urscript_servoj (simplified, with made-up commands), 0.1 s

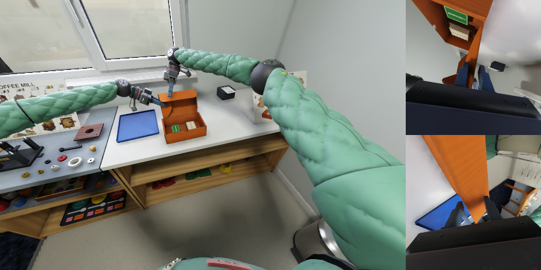R joints 95 6 -95 56 131 -101 -46, 860 141 993, -56 21 -80, -83 -21 52, 47. L joints 86 54 -91 95 137 -47 -55, 853 185 946, 11 -85 -52, 97 21 -14, 24. Torso joints 581. Base. Camera 148 -1 1345, 73 -5 -68, -6 -100 0
right: servoj([1.6546, 0.1038, -1.6524, 0.9694, 2.2844, -1.7551, -0.8044])
right: rq_move(146)
left: servoj([1.4968, 0.9386, -1.5912, 1.6518, 2.3981, -0.8201, -0.9573])
left: rq_move(200)
set_torso([0.581])
set_base([0.000, 0.000, 0.0000])

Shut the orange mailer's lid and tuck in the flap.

right: servoj([1.6548, 0.1077, -1.6519, 0.9787, 2.2823, -1.7457, -0.8013])
right: rq_move(147)
left: servoj([1.5085, 0.9492, -1.6020, 1.6767, 2.3783, -0.7982, -0.9250])
left: rq_move(145)
